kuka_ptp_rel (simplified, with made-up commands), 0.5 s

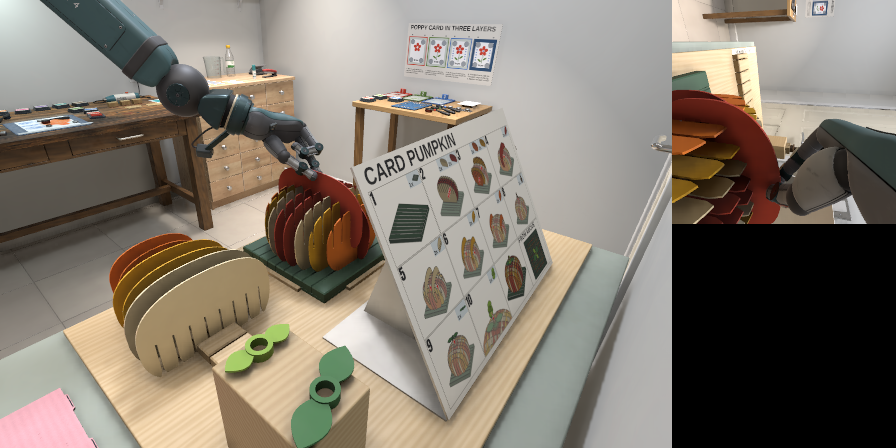R joints 83 91 46 -21 -55, 140 -802 1019, -42 -63 -66, 74 -65 15, 0, tips 15 39 124, 17 52 126, 7 44 68. Torso joints 941. Base. Camera -471 -832 1246, 88 -1 -47, -1 -100 1

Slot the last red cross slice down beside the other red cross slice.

PTP_REL {A1 -0.07, A2 4.82, A3 -5.88, A4 1.05, A5 0.03}
